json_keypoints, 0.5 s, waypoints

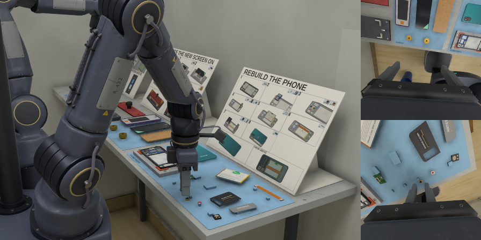R 354 -182 33, 0 0 -100, -43 -90 0, 20. L 355 345 241, 0 0 -100, 0 -100 0, 110. Base. Camera -146 -949 515, 51 80 -31, 85 -53 0
{"right": {"points": [353.8, -181.7, 152.7, 362.9, -163.5, 32.8, 345.7, -199.7, 32.7]}, "left": {"points": [355.4, 345.2, 361.1, 355.3, 280.2, 241.1, 355.2, 410.2, 241.1]}, "base": [0.0, 0.0, 0.000]}

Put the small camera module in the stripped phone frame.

{"right": {"points": [353.4, -181.1, 133.1, 362.5, -163.0, 13.2, 345.4, -199.2, 13.1]}, "left": {"points": [355.5, 345.0, 361.0, 355.4, 280.0, 241.0, 355.4, 410.0, 241.1]}, "base": [0.1, 0.2, 0.000]}
